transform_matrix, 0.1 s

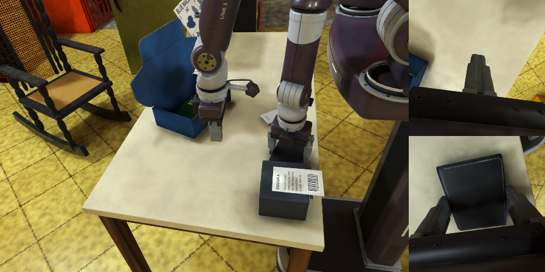R 234 104 19, -3 -10 -99, -96 30 0, 87. L 419 190 148, 2 -2 -100, 0 100 -2, 0. Base. Camera 286 726 634, 22 -72 -66, -97 -20 -11
right matrix: -0.294 -0.955 -0.032 0.234 -0.950 0.295 -0.102 0.104 0.106 0.001 -0.994 0.019; gripper: 0.087
left matrix: -1.000 -0.001 0.017 0.419 -0.001 1.000 -0.017 0.190 -0.017 -0.017 -1.000 0.148; gripper: 0.000
base: 0.000 0.000 0.000

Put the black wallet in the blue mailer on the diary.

right matrix: -0.294 -0.955 -0.032 0.234 -0.950 0.295 -0.102 0.104 0.107 0.000 -0.994 0.024; gripper: 0.077
left matrix: -1.000 -0.001 0.017 0.418 -0.001 1.000 -0.013 0.199 -0.017 -0.013 -1.000 0.148
